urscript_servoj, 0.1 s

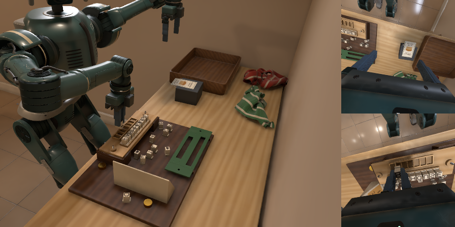R joints 101 35 -102 125 -84 84 -92, 332 -110 126, -3 -6 -100, 0 100 -6, 15. L joints 122 62 -87 112 -63 112 -124, 356 278 335, 0 0 -100, 0 100 0, 110. Torso joints 360. Base. Camera 781 -811 715, -29 78 -55, 92 38 6
servoj([1.7593, 0.6180, -1.7727, 2.1785, -1.4635, 1.4710, -1.6058]) # right
rq_move(221) # right
servoj([2.1293, 1.0894, -1.5255, 1.9614, -1.0999, 1.9561, -2.1697]) # left
rq_move(0) # left
set_torso([0.360])
set_base([0.000, 0.000, 0.0000])

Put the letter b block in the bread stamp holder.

servoj([1.7412, 0.6190, -1.7866, 2.1780, -1.4895, 1.4598, -1.6021]) # right
rq_move(255) # right
servoj([2.1291, 1.0886, -1.5256, 1.9605, -1.0999, 1.9562, -2.1697]) # left
set_base([0.000, 0.000, 0.0001])
